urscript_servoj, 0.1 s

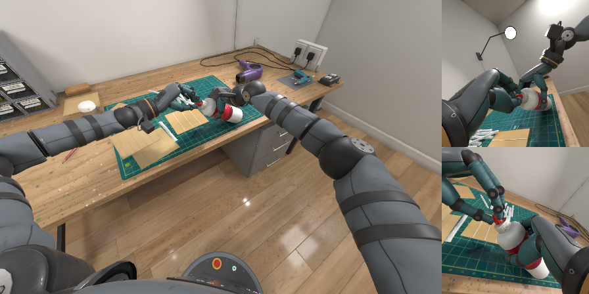R joints 83 1 -82 50 -99 36 -162, 604 153 841, 7 39 -92, 80 53 28, 50, tips 15 13 124, 20 78 125, 4 79 125, -12 81 122, -28 78 109. L joints 83 71 -98 95 41 20 55, 559 201 901, 55 -59 -59, -58 25 -78, 4, tips 15 -36 124, 21 -57 126, 4 -52 125, -12 -49 122, -28 -51 110. Torso joints 575. Camera 131 19 1211, 62 14 -77, 21 -98 0
servoj([1.4515, 0.0166, -1.4286, 0.8766, -1.7301, 0.6282, -2.8302]) # right
rq_move(121) # right
set_thumb([0.015, 0.013, 0.124]) # right
set_index([0.020, 0.078, 0.125]) # right
set_middle([0.004, 0.079, 0.125]) # right
set_ring([-0.012, 0.081, 0.122]) # right
set_little([-0.028, 0.078, 0.109]) # right
servoj([1.4465, 1.2479, -1.7090, 1.6621, 0.7202, 0.3450, 0.9541]) # left
rq_move(245) # left
set_thumb([0.015, -0.036, 0.124]) # left
set_index([0.021, -0.057, 0.126]) # left
set_middle([0.004, -0.052, 0.125]) # left
set_ring([-0.012, -0.049, 0.122]) # left
set_little([-0.028, -0.051, 0.110]) # left
set_torso([0.575])

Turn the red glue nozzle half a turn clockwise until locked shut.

servoj([1.4508, 0.0196, -1.4286, 0.8803, -1.7289, 0.6275, -2.8341]) # right
rq_move(161) # right
set_thumb([0.014, 0.037, 0.120]) # right
set_index([0.020, 0.066, 0.123]) # right
set_middle([0.004, 0.072, 0.124]) # right
set_ring([-0.013, 0.077, 0.121]) # right
set_little([-0.028, 0.076, 0.109]) # right
servoj([1.5353, 1.1820, -1.8183, 1.4997, 0.4739, 0.5844, 1.0158]) # left
rq_move(255) # left
set_thumb([0.015, -0.049, 0.119]) # left
set_index([0.020, -0.047, 0.122]) # left
set_middle([0.005, -0.050, 0.124]) # left
set_little([-0.027, -0.051, 0.110]) # left
